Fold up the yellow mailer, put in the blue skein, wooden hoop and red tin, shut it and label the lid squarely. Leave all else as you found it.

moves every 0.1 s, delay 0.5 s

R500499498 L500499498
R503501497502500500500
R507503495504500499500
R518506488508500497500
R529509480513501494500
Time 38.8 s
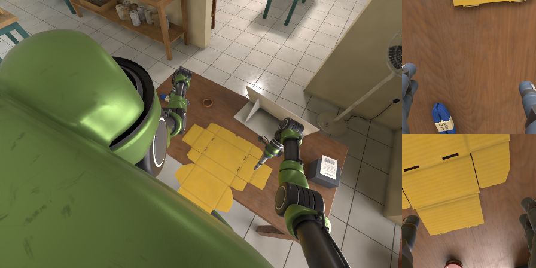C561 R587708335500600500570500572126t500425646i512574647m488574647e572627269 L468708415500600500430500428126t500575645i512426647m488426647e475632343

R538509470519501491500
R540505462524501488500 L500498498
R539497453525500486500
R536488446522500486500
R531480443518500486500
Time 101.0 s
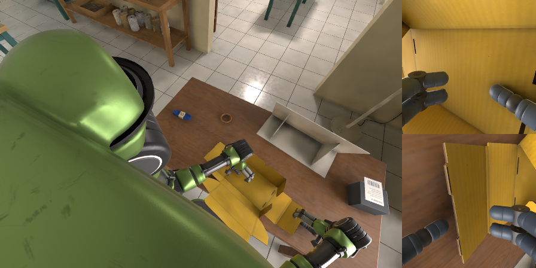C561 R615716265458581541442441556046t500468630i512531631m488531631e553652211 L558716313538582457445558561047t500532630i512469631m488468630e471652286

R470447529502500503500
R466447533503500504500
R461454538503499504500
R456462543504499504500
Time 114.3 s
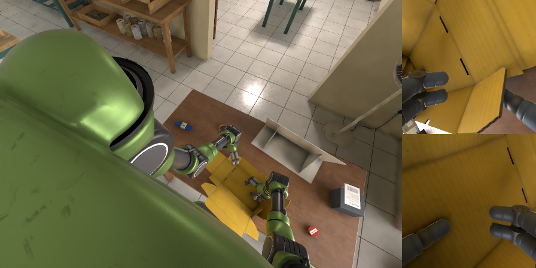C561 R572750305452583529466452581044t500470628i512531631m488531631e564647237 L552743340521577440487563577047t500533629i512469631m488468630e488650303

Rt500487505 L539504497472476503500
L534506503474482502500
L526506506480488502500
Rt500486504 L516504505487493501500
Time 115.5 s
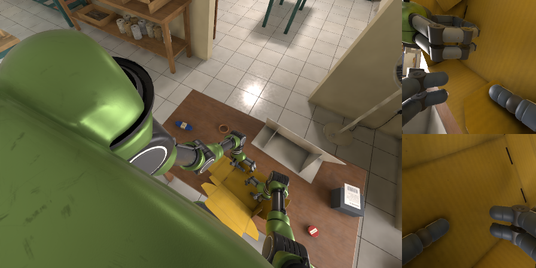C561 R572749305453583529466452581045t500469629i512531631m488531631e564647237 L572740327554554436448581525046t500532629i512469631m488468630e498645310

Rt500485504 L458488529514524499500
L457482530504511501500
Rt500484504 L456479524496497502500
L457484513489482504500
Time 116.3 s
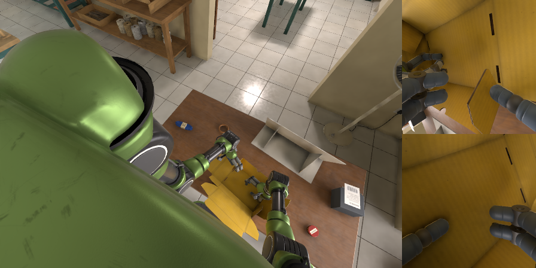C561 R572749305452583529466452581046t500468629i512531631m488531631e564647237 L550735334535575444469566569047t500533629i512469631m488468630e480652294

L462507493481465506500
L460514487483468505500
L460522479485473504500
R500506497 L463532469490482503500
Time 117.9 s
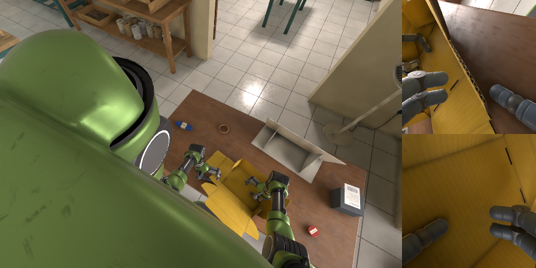C561 R573749305453583529466452581046t500468629i512531631m488531631e564647237 L525747316568558455434575497047t500533629i512469631m488468630e468652278

hold
L502500501
hold
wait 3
L504497503500501500500
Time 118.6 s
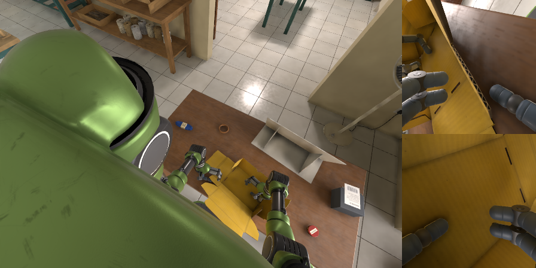C561 R573749305453583529466452581046t500467630i512531631m488531631e564647237 L525747316568558455434575497047t500533629i512469631m488468630e468652278

L508493506499502499500
L515486512497506498500
L522479515496509496500
L531474513495512493500
L538473506495514490500
L542476495494514488500
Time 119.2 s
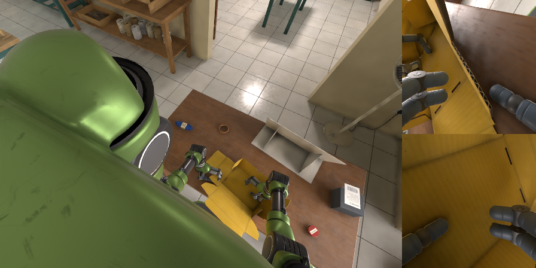C561 R573749305453583529466452581046t500467630i512531631m488531631e564647237 L526746317568558455434575497047t500533629i512469631m488468630e469652279

L542482483495513487500
L537490472500514489500t500498500
L531499463506516492500
L523507458513517497500
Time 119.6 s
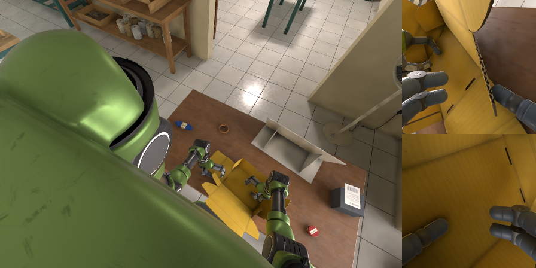C561 R573749305453583529466452581046t500467630i512531631m488531631e564647237 L532740320566553447437578500048t500534630i512469631m488468630e473652286

L515512457517517501500
L508513464517514503500
L504511474513511503500
Rt500483503 L501507485508506502500
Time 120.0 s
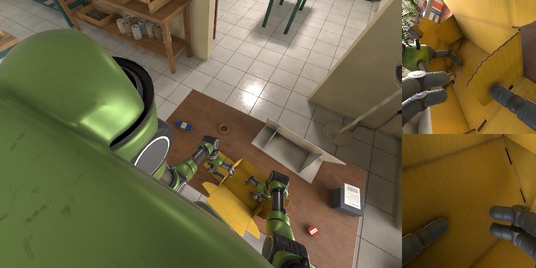C561 R573749305453583529466452581046t500467630i512531631m488531631e564647237 L544735315563543435447585506047t500533630i512469631m488468630e475652290

hold
L501499502499498499500
L500494511494495498500
L497488526486489496500
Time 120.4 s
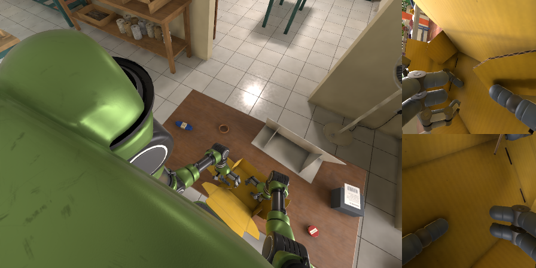C561 R573749305453583529466452581046t500467630i512531631m488531631e564647237 L549738304551554433450582528046t500532630i512469631m488468630e472652286

L491485539480484496500t500501499
L479488548483480500500
L467491551489480506500
Rt500484504 L463482552495485508500t500501500
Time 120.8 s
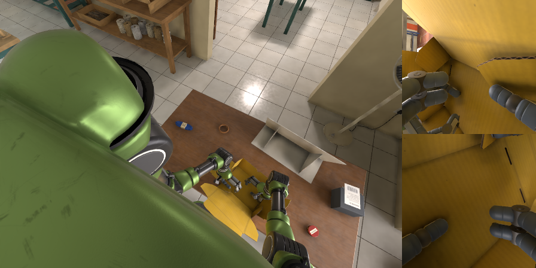C561 R573749305453583529466452581047t500467629i512531631m488531631e564647237 L549740301549557434450580533046t500532630i512469631m488468630e471652285

L464472552500492507500t500500501
L466476558510501504500
L467491563520509503500
L467511567529515503500
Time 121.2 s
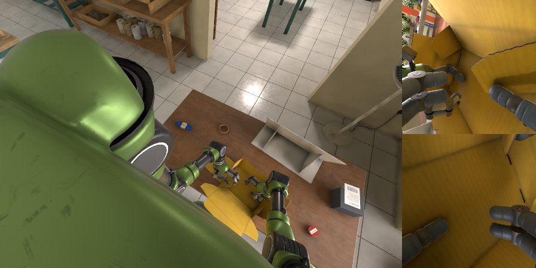C561 R572749305453583529466452581047t500467629i512531631m488531631e564647237 L546736313561544434449585510046t500532629i512469631m488468630e475652289

L468526567533518504500
L474537556530517504500
L480543543525513504500
L489540525516509503500
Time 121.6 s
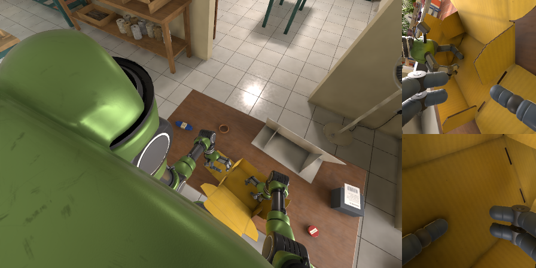C561 R573749305453583529466452581047t500467629i512531631m488531631e564647237 L535729330564549441443582507047t500533630i512469631m488468630e475652291

L495533513
L499521504505502501500
Rt500485504
hold
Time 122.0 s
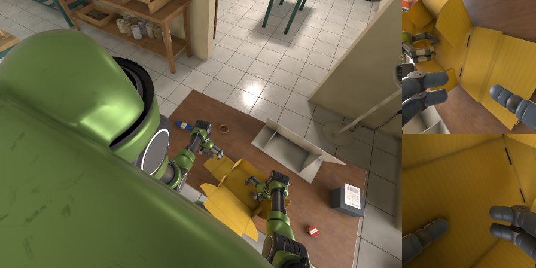C561 R573749305453583529466452581047t500467629i512531631m488531631e564647237 L526735347554566448445575537047t500533630i512469631m488468630e476652296

hold
hold
hold
hold
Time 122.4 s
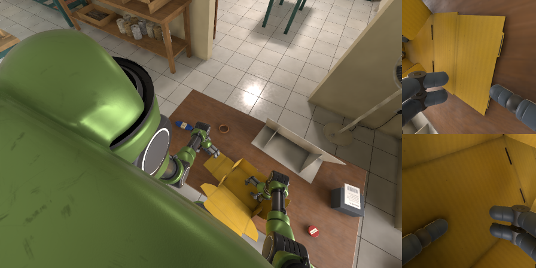C561 R573749305453583529466452581047t500467629i512531631m488531631e564647237 L523747354549574453446568551047t500533630i512469631m488468630e478651301

hold
hold
L500499498
hold
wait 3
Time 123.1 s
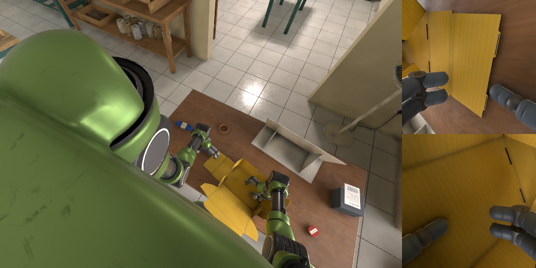C561 R573749305453583529466452581047t500467629i512531631m488531631e564647237 L523748354549574454446567551047t500533630i512469631m488468630e478651301

R500509497 L501504499
R500512497 L502508499
L502508499
Rt500484505 L502505498
R499510499 L506503495
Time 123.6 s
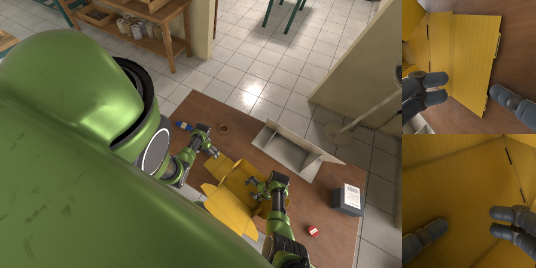C561 R573749305453583529466452581047t500467629i512531631m488531631e564647237 L523748354549574454446567551047t500533630i512469631m488468630e478651300

Rt500482506 L510503491t500503501
R498510501t500481506 L511502489
R497510501 L511502490t500504502
Rt500480507 L507502492t500505502
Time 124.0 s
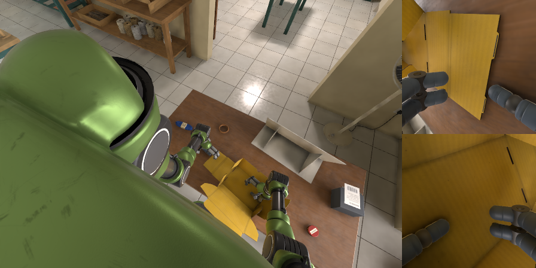C561 R573750305453583529466453581044t500469628i512531631m488531631e565647238 L523749354549575454446567552044t500530629i512469631m488468630e479651302

R497510501 L506502493
L505498494498500499500
Rt500481506 L505491494497500498500t500501503
L506481493496500497500
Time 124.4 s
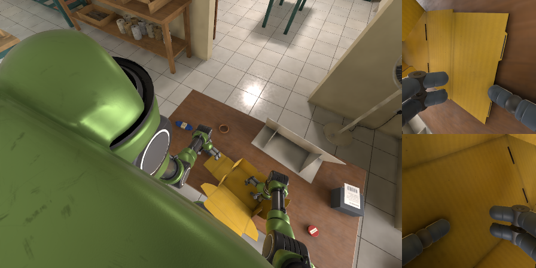C561 R573750306453584529466453581044t500469628i512531631m488531631e565647239 L525749352548575455446566552046t500532628i512469631m488468630e479651301

L508472492495500496500t500497501
Rt500481506 L512466488495500495500t500493500
L516465484495500495500t500490499
L519471481495501495500t500488498
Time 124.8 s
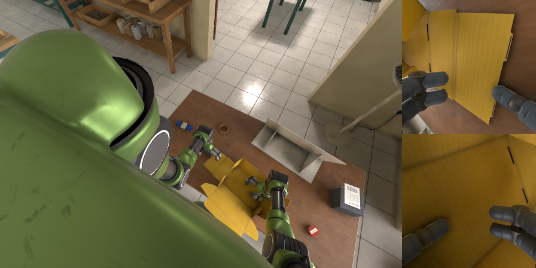C561 R573750306454584528465454582045t500469628i512531631m488531631e565647239 L526748352548575455446566552051t500537630i512469631m488468630e479651299

L519480481495501495500t500487498
R498511499 L511490488496500497500t500489499
R499511498t500483507 L501499498498500499500t500495500
R500510498 L488507511501500502500t500499501
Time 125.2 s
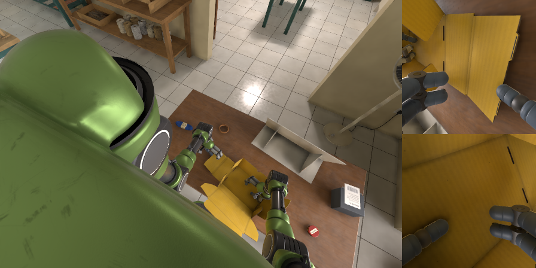C561 R573750305454584528465454582046t500468628i512531631m488531631e565647238 L528738350551572453448569550055t500540631i512469631m488468630e477652295

R500510498 L479516521504500505500t500503501
L479528522507500507500t500505501
Rt500480506 L484538517508500509500t500505500
L492538508508500509500t500504500
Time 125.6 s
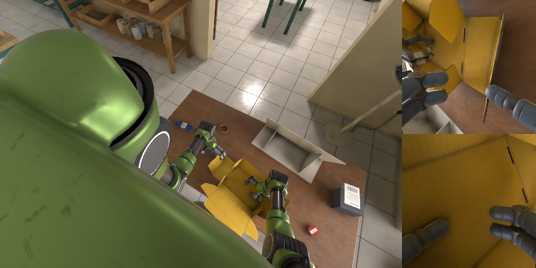C561 R573750306454584528466454582045t500469628i512531631m488531631e564647239 L531733347552570451450572548041t500527629i512469631m488468630e476652293

Rt500479506 L498531502507500507500
R500509499 L501520500505500505500
R499507499
R499506499t500478506
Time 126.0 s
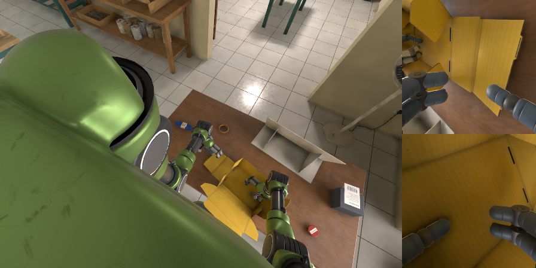C561 R573750305453584528466453582044t500470629i512531631m488531631e565647238 L525740352548575455446566552045t500530629i512469631m488468630e477652296

R499505499t500478505
hold
Rt500479504 L501500499
hold
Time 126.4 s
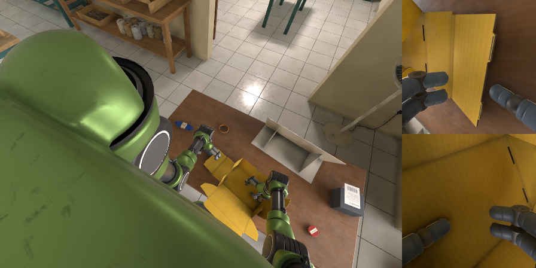C561 R573750305453584529466453581044t500470629i512531631m488531631e564647238 L524748353543580459442560556047t500533629i512469631m488468630e478652298

hold
L505500495
Rt500481504 L510499491
L516493485
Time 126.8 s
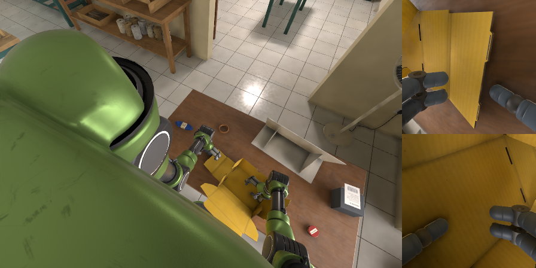C561 R573749305453583529466453581047t500467630i512531631m488531631e564647237 L524748353543581459442559556047t500533629i512469631m488468630e478652297

L520483481
L522467478499500499500
Rt500482504 L524455476498500498500
L527448473497500497500
L531448469497500497500
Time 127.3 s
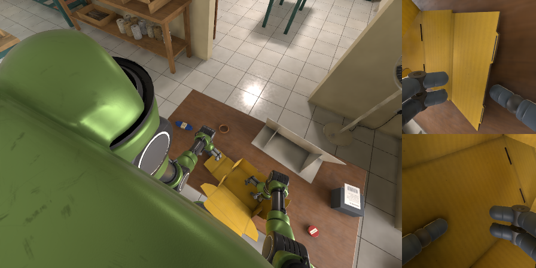C561 R573749305453583529466452581047t500467630i512531631m488531631e564647237 L526748351543581459442559556047t500533629i512469631m488468630e478652296

L537454464497500497500t500499500
L541461460497500497500
L545470456496500496500
L547478455496500496500
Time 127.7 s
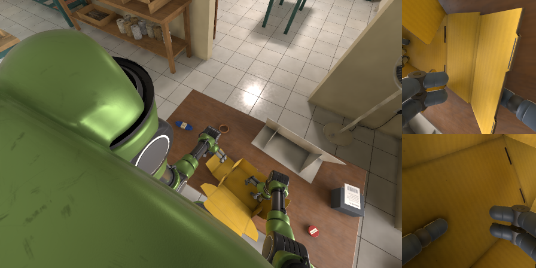C561 R573749305453583529466452581047t500467630i512531631m488531631e564647237 L533737344544580459442560555047t500533629i512469631m488468630e475652289

Rt500483504 L547488455t500499500
L544497457497500497500
L536502465
L526505475
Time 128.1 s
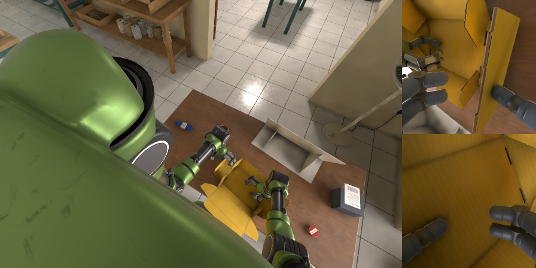C561 R573749305453583529466452581047t500467630i512531631m488531631e564647237 L544724333546578457444563553047t500533629i512469631m488468630e472652285

L516504485
L508502493t500500501
L500500500
L492497508
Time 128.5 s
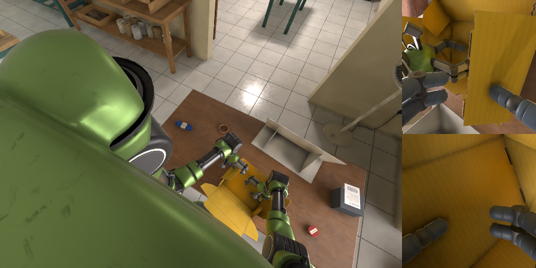C561 R573749306453583529466452581047t500467630i512531631m488531631e564647237 L558721320548575455446566552046t500532629i512469631m488468630e472652286

Rt500484504 L481495518
L470495528500500501500
L461501538501500502500t500501500
L455507543502500503500
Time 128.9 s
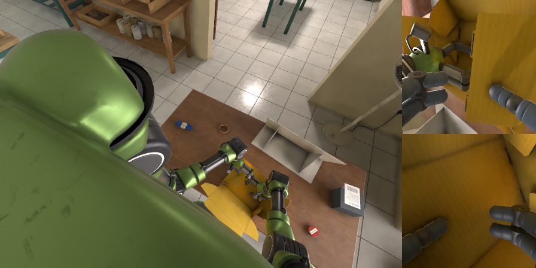C561 R573749306453583529466452581047t500467630i512531631m488531631e564647237 L561722317549574454446567551046t500532630i512469631m488468630e473652287

L453510545503500503500t500501500
L454506544
L459486539503501502500
L466465532504503501500
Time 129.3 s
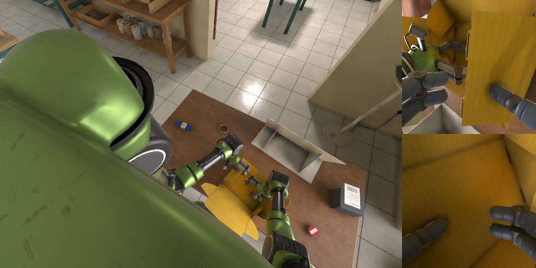C561 R573749306453583529466452581047t500467630i512531631m488531631e564647237 L554720324549575454446567551046t500532630i512469631m488468630e472652286

Rt500484504 L477456521510509500500
L487460509517517499500
L497470499522523499500
L503478494526527498500
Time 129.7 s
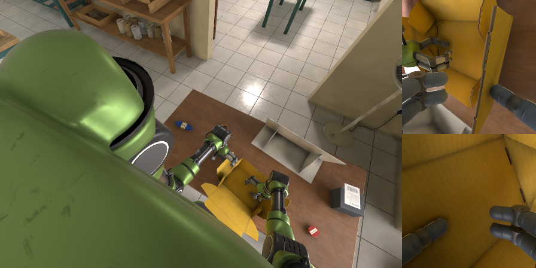C561 R573749305453583529466452581047t500467630i512531631m488531631e564647237 L540722337547577456445564553047t500533630i512469631m488468630e472652285

L506484491527528498500
Rt500485504 L508486490528529497500
L508487489528529497500
L508488489527528497500
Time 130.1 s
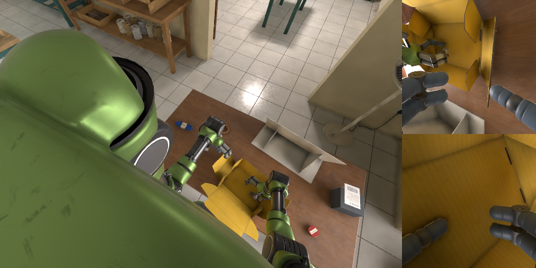C561 R573749305453583529466452581047t500467630i512531631m488531631e564647237 L534710343542582461453556568047t500533630i512469631m488468630e469652282

L506490491522523498500
L505492493517517498500
L503495496510510499500
hold
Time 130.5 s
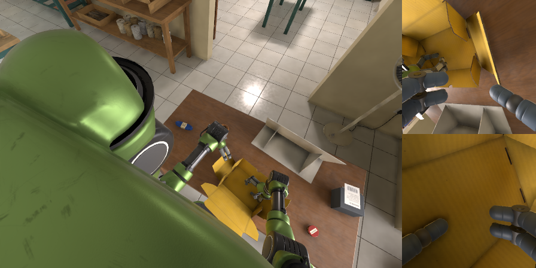C561 R573749306453583529466452581047t500467630i512531631m488531631e564647237 L535705340534591475479533592047t500533630i512469631m488468630e462651275

L501499499502502499500
hold
hold
hold
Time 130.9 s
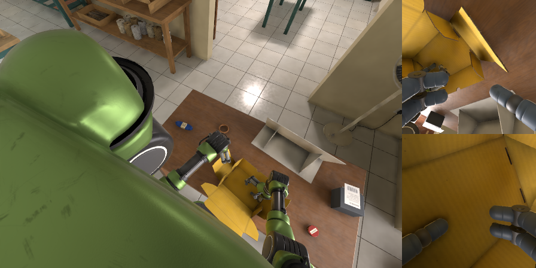C561 R573749306453583529466452581047t500467630i512531631m488531631e564647238 L537703338531594487500514599047t500533630i512469631m488468630e455649271

Li500499500m500500501
Lt500510506i500491506m500491506
Lt500532510i500467511m500468511
Lt500555504i500444504m500444504
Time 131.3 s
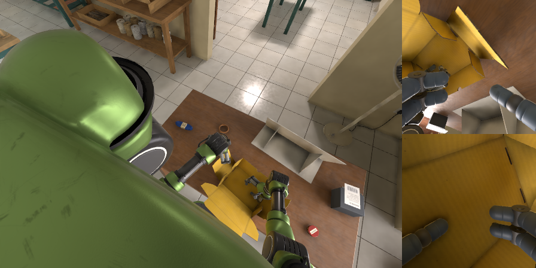C561 R573749306453583529466452581047t500467630i512531631m488531631e564647237 L537702338532594488502512599047t500533630i512469631m488468630e454649270

Lt500559492i500441493m500441493
Li500462489m500461489
Li500482491m500482491
Lt500506495i500493495m500493495
hold
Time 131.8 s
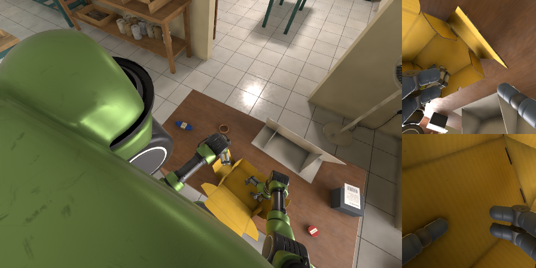C561 R573749306453583529466452581047t500467630i512531631m488531631e564647237 L537702338532594488502512599105t500562640i512439642m488439642e454649270

L502501500501501500500t500496502i500504502m500503501
Rt500485503 L503504497502505501500m500505503
L504507493504510501500t500495503
L507514486508519502500t500495503i500504502m500505503
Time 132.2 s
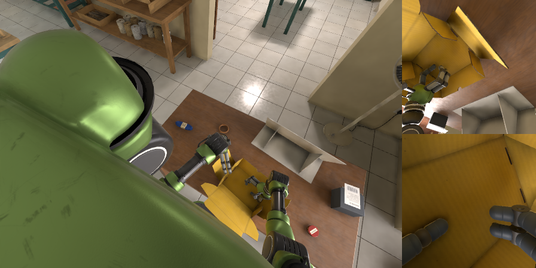C561 R573749306453583529466452581047t500467630i512531631m488531631e564647237 L537702338532594488502512599126t500602628i512399630m488399630e454649270

L509519480512527503500t500495503i500503502
L511524475514533504500t500498501m500503501
L512526473516537504500t500495503i500504502m500503501
L512526473516538504500t500501500i500501500m500501500
Rt500485504 L512528473516538504500
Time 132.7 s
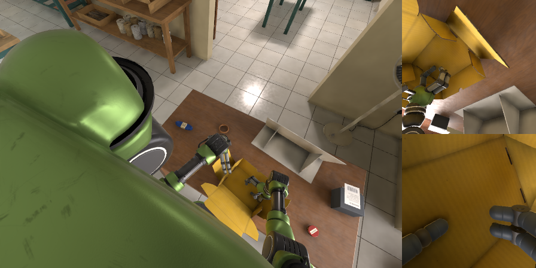C561 R573749305453583529466452581046t500468629i512531631m488531631e564647237 L537704337531595489507510599126t500597631i512404633m488403632e453649270

L513532474514533503500m500499500
L513536476511527502500
L512534481507518501500
L509528487
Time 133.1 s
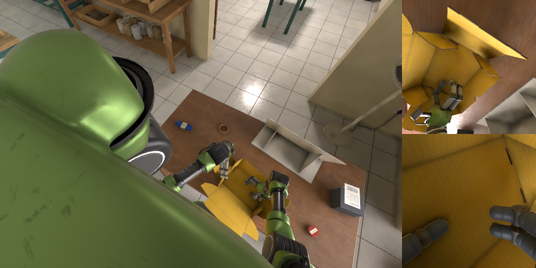C561 R573749306453583529466452581046t500468629i512531631m488531631e564647237 L540711330523597494540496592126t500592634i512408635m488408634e448648271

L506518493
hold
hold
hold
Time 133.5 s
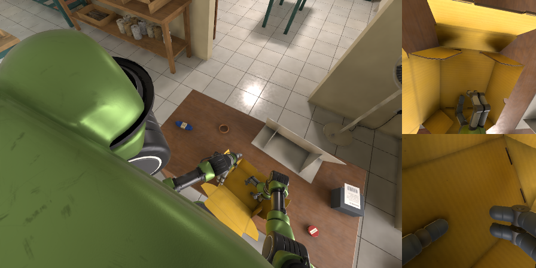C561 R573749306453583529466452581046t500468629i512531631m488531631e564647237 L544720323519598501569486571126t500595633i512408634m488407634e446648274

hold
Rt500484505
L501501500
L503504503
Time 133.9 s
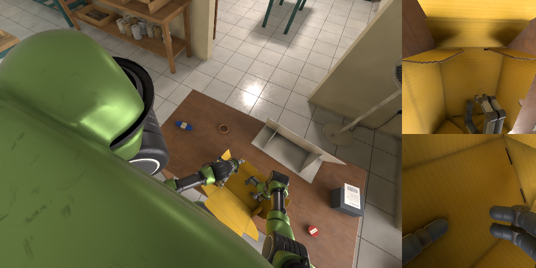C561 R573749305453583529466452581046t500468629i512531631m488531631e564647237 L545726320519598502573485567126t500595633i512408634m488407634e447648276

L505508506
L507511508
L509512509
L510510509500500501500
L511507510499500501500
L512504512498500502500
